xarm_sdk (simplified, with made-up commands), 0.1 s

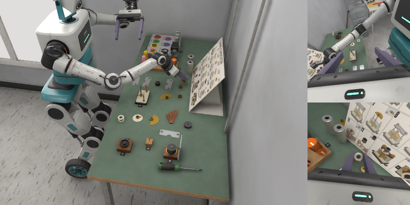R 719 52 51, 61 35 -71, 50 -87 0, 34. L 373 62 305, -1 -81 -59, -99 9 -11, 128. Base. Camera 631 -1267 1014, -6 74 -67, 100 9 1
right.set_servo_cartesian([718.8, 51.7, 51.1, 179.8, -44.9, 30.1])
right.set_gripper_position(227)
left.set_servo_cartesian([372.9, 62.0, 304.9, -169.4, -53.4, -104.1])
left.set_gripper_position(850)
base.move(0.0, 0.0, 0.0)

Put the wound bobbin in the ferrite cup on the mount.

right.set_servo_cartesian([702.4, 19.4, 84.1, 180.5, -45.1, 27.7])
right.set_gripper_position(191)
left.set_servo_cartesian([372.7, 61.5, 305.0, -169.4, -53.4, -104.0])
base.move(0.1, 0.0, 0.0)
